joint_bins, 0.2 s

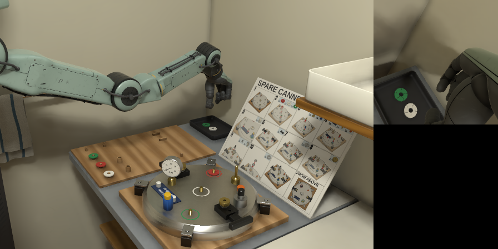R joints 43 60 47 14 -72 -22, 723 -504 107, 0 0 -100, 94 -35 0, 19, tips 22 30 129, 23 83 131, 7 53 90, -13 49 80. Torso joints 531. Base. Camera -764 -607 696, 90 13 -41, 15 -99 3

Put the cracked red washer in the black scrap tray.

133 116 164 126 106 135 42 128 128 128 128 128 128 128 128 128 128 128 128 128 128 128 128
